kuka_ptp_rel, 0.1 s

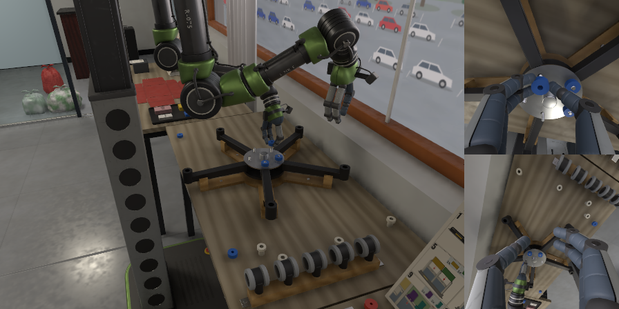R joints 20 -3 124 30 -93 138, 450 -299 361, 0 0 -100, -86 -51 0, 37, tips 0 -27 145, 12 27 147, -12 26 147. L joints -22 -4 84 37 -63 109, 407 26 121, 0 2 -100, 15 -99 -2, 19, tips 0 18 145, 12 -18 146, -12 -18 146. Torso joints 797. Base. Camera -85 -1026 740, 26 83 -50, 95 -32 -3

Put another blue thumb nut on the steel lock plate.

R: GRIP(36.7)
L: PTP_REL {A1 0.04, A2 0.06, A3 -0.37, A4 0.11, A5 0.23, A6 -0.25}
L: GRIP(3.8)
